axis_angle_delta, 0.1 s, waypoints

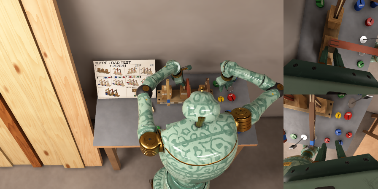R 332 -304 312, -7 -2 -100, 17 -99 0, 29. L 498 -107 203, -10 -35 -93, -96 27 1, 18. Base. Camera -473 352 1961, 48 -9 -87, -26 -97 -5

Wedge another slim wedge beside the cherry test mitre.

right position: 0.1 0.0 0.0; rotation: -0.55 -0.79 0.25 0.5
left position: 0.0 -0.1 -1.3; rotation: 0.66 -0.38 0.64 0.9; gripper: 0.0
base: 0.0 0.0 0.0
